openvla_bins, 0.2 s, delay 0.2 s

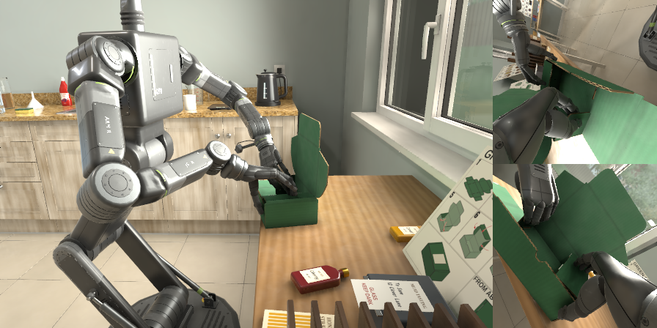R 83 105 970, 44 88 19, 83 -48 28, 89, tips 15 -5 124, 23 99 125, 4 99 125, -13 98 121, -28 98 106. L 116 73 1176, 54 82 19, 20 -35 91, 0, tips 16 -41 124, 21 -54 125, 8 -51 125, -12 -47 120, -28 -50 110. Base. Camera 1216, -3 -96 -29

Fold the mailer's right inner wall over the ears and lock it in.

129 134 131 111 127 136 196 128 128 128 126 128 128 128 127 128 128 128 128 128 128 128 128 128 128 128 128 128 0 128 128 128 128 128 128 128 128 128 128 128 128 128 128 128 128 128 128
